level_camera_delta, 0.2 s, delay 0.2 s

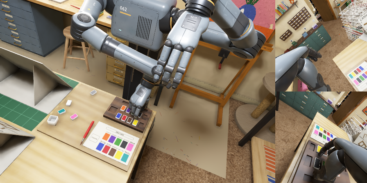R 101 698 567, 1 100 0, -58 0 -81, 26, tips 17 17 123, 26 74 125, 6 44 73, -13 40 65. L 123 288 397, 0 100 0, 43 0 90, 96, tips 17 13 122, 29 -106 123, 6 -107 125, -18 -107 121. Camera 742, 10 70 71, 99 -14 0

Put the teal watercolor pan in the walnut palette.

R450482499500507500490t500506500i500497500m500499500r500500499 L500500500
